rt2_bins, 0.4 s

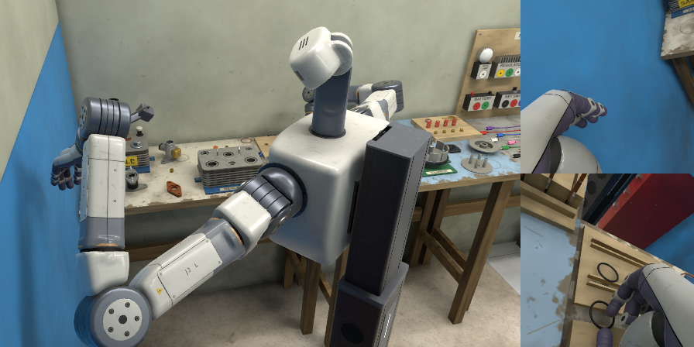R 354 -548 21, 0 0 -100, -50 86 0, 5, tips 17 32 106, 18 62 108, 6 43 74, -10 40 66, -22 39 60. L 366 389 339, 0 0 -100, -100 4 0, 96, tips 15 12 123, 21 -106 124, 4 -106 125, -13 -107 122, -28 -104 102. Base. Camera -361 863 879, 48 -71 -52, -82 -58 3

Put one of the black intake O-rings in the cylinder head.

0 128 128 118 128 128 128 242 128 128 128 128 128 128 128 128 128 128 128 128 128 128 128 128 128 128 128 128 128 0 128 128 128 128 128 128 128 128 128 128 128 128 128 128 128 128 128 128
